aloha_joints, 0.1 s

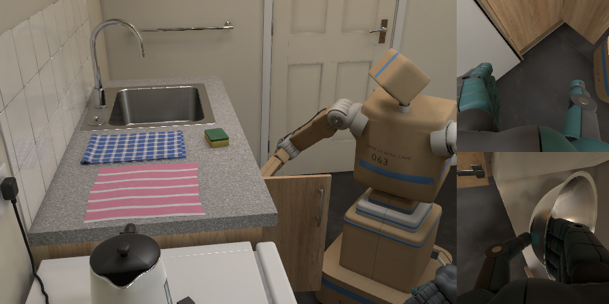R joints -2 48 94 -156 55 -108, 461 -591 319, 38 -30 -88, 42 -79 45, 6, tips 0 -14 180, 43 17 183, 14 17 183, -14 17 183, -43 18 183. L joints 37 47 91 83 -85 21, 643 267 575, 25 -63 -73, -97 -16 -19, 156, tips 0 97 180, 43 -93 183, 14 -93 183, -14 -93 183, -43 -93 183. Torso joints 155. Camera 1754 442 1550, -71 -55 -43, -61 79 -1
[0.650, 0.819, 1.582, 1.440, -1.477, 0.369, 1.00, 0.000, 0.097, 0.180, 0.043, -0.093, 0.183, 0.014, -0.093, 0.183, -0.014, -0.093, 0.183, -0.043, -0.093, 0.183, -0.030, 0.831, 1.644, -2.720, 0.957, -1.884, 0.04, 0.000, -0.014, 0.180, 0.043, 0.017, 0.183, 0.014, 0.017, 0.183, -0.014, 0.017, 0.183, -0.043, 0.018, 0.183, 0.155]

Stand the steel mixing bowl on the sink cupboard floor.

[0.649, 0.819, 1.581, 1.441, -1.476, 0.368, 1.00, 0.000, 0.097, 0.180, 0.043, -0.093, 0.183, 0.014, -0.093, 0.183, -0.014, -0.093, 0.183, -0.043, -0.093, 0.183, 0.023, 0.775, 1.488, -2.756, 0.818, -1.996, 0.00, 0.000, 0.001, 0.174, 0.043, 0.005, 0.178, 0.014, 0.008, 0.181, -0.014, 0.008, 0.181, -0.043, 0.005, 0.178, 0.155]
